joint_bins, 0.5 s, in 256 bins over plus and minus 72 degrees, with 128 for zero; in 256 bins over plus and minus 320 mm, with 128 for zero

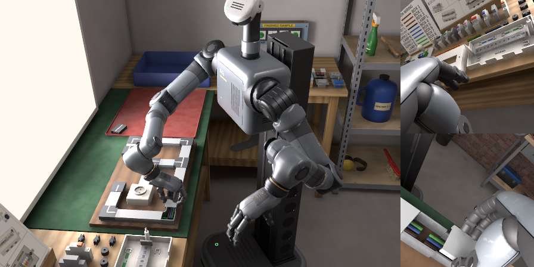R joints 58 8 -58 78 90 -92 -79, 418 140 867, 0 -1 -100, -89 46 -1, 35, tips 16 19 123, 26 70 124, 6 70 124, -13 42 57. L joints -25 29 55 140 65 -98 -9, 297 504 1024, 0 0 -100, -100 0 0, 96, tips 17 13 122, 29 -106 123, 6 -107 125, -18 -107 121. Torso joints 674. Base. Camera 683 1197 1839, -29 -79 -54, -93 36 -4

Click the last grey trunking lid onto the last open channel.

135 122 126 108 142 124 122 54 128 128 128 128 128 128 128 128 128 128 128 128 128 128 128 128 128 128 128 255 128 128 128 128 128 128 128 128 128 128 128 128 128 128 128 128
